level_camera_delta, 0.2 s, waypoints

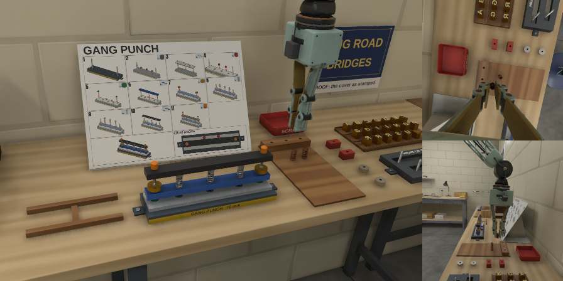R 251 428 920, 1 100 -2, 36 -2 -93, 13. Camera 533, 3 48 88, 100 -6 0

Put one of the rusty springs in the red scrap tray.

R492501558502499501487
